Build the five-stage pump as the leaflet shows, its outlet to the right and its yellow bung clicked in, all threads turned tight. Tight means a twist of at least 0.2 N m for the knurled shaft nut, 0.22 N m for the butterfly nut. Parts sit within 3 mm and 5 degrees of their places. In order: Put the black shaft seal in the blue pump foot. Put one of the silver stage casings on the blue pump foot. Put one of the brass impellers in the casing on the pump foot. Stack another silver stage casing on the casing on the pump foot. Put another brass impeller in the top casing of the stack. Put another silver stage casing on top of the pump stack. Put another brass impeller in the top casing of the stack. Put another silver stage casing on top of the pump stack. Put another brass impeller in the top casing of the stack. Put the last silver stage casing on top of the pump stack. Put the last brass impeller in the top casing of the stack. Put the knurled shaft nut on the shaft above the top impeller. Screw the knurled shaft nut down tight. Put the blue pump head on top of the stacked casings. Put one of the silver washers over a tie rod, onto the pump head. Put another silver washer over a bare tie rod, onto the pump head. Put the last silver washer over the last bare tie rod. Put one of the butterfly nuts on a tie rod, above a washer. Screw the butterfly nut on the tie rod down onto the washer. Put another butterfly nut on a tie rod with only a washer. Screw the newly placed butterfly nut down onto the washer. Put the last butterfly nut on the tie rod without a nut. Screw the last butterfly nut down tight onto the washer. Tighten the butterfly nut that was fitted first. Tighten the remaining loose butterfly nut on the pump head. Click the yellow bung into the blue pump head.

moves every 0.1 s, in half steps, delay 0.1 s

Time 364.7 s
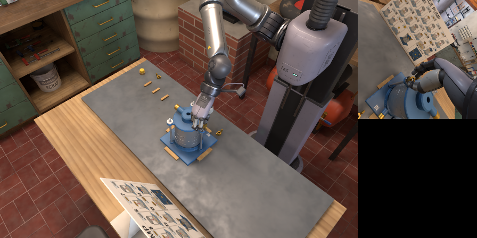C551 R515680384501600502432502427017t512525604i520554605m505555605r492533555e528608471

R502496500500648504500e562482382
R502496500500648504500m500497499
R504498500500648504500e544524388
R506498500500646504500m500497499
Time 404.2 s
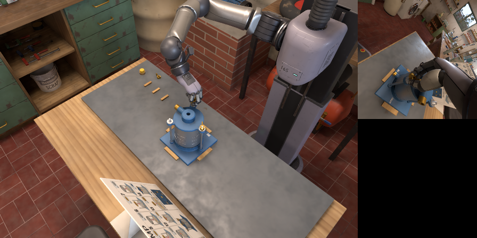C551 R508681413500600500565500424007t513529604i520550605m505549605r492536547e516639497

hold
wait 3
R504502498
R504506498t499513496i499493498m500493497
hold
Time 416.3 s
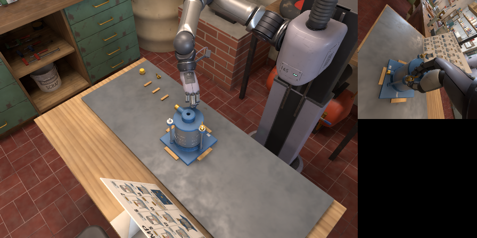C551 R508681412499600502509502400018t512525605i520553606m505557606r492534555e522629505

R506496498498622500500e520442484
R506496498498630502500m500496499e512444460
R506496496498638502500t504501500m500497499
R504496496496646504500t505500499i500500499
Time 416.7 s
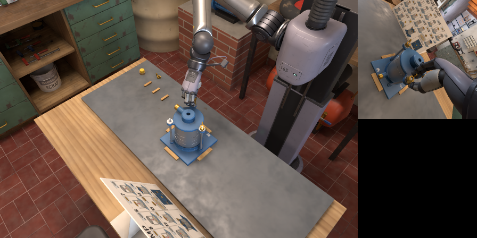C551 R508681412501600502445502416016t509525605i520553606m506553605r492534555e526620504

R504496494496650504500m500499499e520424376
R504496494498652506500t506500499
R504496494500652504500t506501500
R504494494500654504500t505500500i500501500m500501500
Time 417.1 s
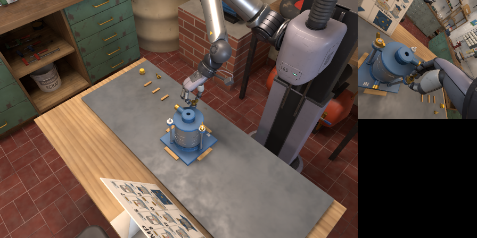C551 R508681413502600500402502480015t510524604i520553605m506551604r492534555e529608488

R504494492500654504500t504506499i500499500m500499500
R502496492502654504500t504511498i499496499m500497499r500500498e518504378
R502494490502648502500t504514496i499494498m500495498e508520398
R502482492502612502500t505512497i499495499r500500498e504518434
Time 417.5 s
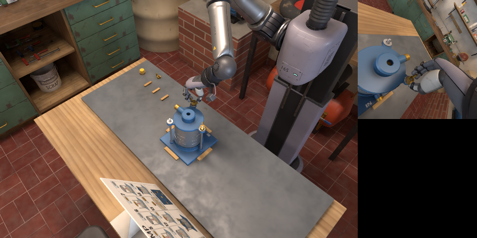C551 R509681413500600499419501559013t509526604i520552605m505551604r492534555e533604467

R500468492500562500500t505507499i500498500m500499500r500500498e500510474
R498468496500488500500t505501501i500500501m500499501r500500498e498496516
R498476498500424500500t504496502i501502501m500503502r500500498e496486552
R502488500500378500500t501490502i501505501m500506501r500500504e494484580
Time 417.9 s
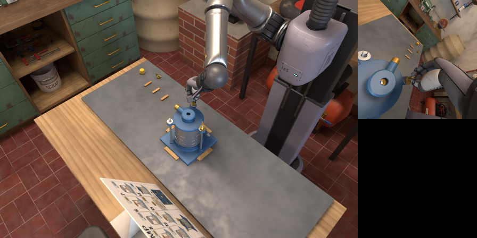C551 R508677412500600500452500588001t512535602i519549604m505548604r492534552e533606460

R504494500500358502500t500492502m500505501e490490602
R506496500500350502500
R506498498500348502500e478522632
R506498498502348500500t500499500
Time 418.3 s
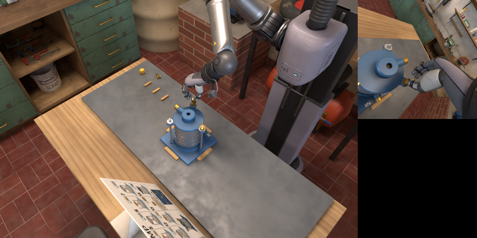C551 R508676412500600499407500537015t513526604i520553605m505553605r492534555e531604474

R506498500502348500500e472568642
R504498500500350502500
R504498500500352502500
R502498498498358502500
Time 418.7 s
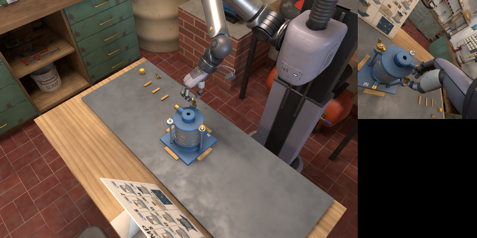C551 R509676412501600501410501456016t513525604i520554605m505553605r492534556e527612496

R500498498498364502500
R500498498498370502500
R498498498498372502500
R498498498498372502500
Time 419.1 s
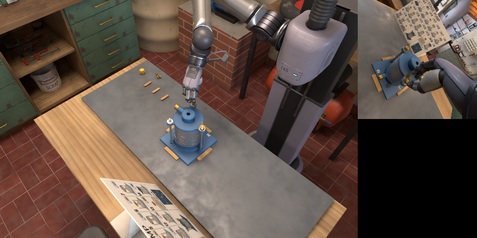C551 R509676412500600501472501404016t513525604i520554605m505553605r492534556e524626507

R500498498498364500500
R502496496496364500500
R504496496496394498500
hold
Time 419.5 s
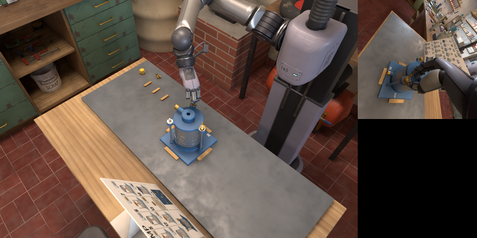C551 R508676412499600502534502406016t513525604i520554605m505553605r492534556e521629503

hold
hold
hold
hold
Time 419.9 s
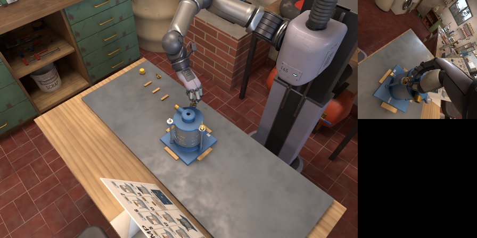C551 R508676412500600500558500418016t513525604i520554605m505553605r492534556e519630498

R502500498500458502500
R502500498500416502500
R502500498500382500500
R502502496500374498500e484506396
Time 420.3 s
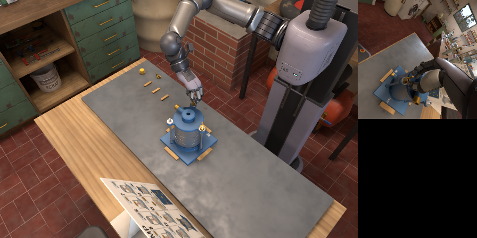C551 R508676412499600500570501429016t513525604i520554605m505553605r492534556e518630494

R504514496500406498500
R504528498500452498500
R504528500500522500500
R502518502500584502500
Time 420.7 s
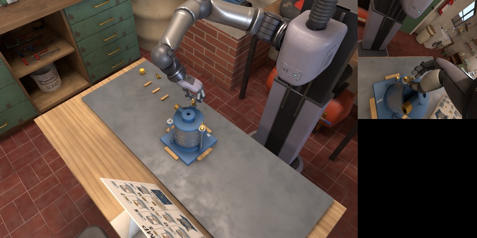C551 R508678412500600500597500476016t513525604i520554605m505553605r492534556e516631481

R498516504502626502500m500502502
R498504500500646500500e524502620
R502500500498650500500
R504496498496648500500m500497499
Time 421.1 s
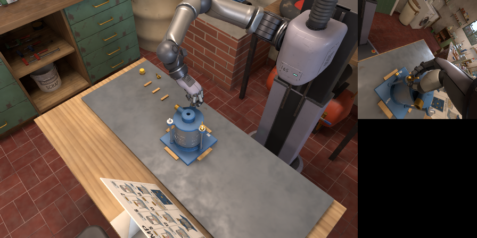C551 R508681412499600502572502431017t513525604i520554605m506556606r492534556e517631493

R504496496494642500500
R504496496494634500500m500496499
R504496496494626500500
R504496498494622500500m499496498e530434496
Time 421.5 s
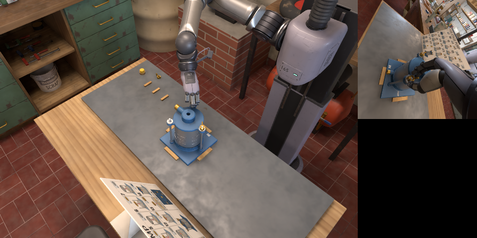C551 R508681412499600502503502400017t513525604i520554605m506556606r492534556e523628506

R504496498496622500500e518446478
R502496498496632500500m499496498e510446452
R500496498496640502500
R500494498496648504500
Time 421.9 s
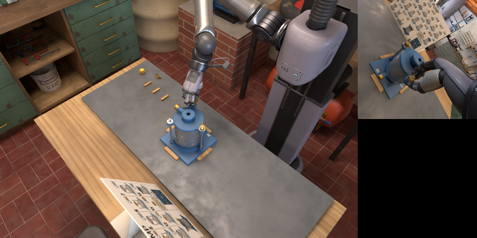C551 R509681412501600502440502420017t513525604i520554605m505555605r492534556e526619503

R500496498498652504500m500496499e520428368
R502496498498654504500m500496499
R502496498498648504500e522464362
R504482498500612504500
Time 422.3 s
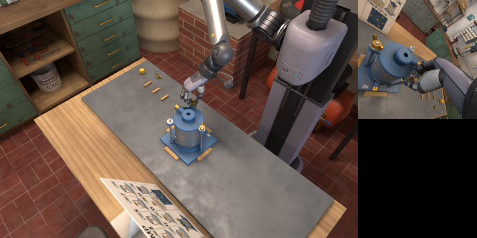C551 R508681412501600500401501488016t513524604i520554605m505554605r492534556e529607485

R506468498500560502500
R506466498500486502500
R504478500500422500500t501502500e490510578
R502490502500380500500t500501500m500501500e478534618
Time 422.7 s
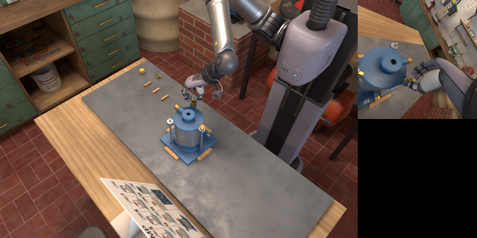C551 R508677412500600500405500531015t512524604i520554605m505551605r492534556e532604475

R502496502500358500500m500502501e470560638
R504498500500350500500m500503501
R504498498500348502500
R504498498498354502500
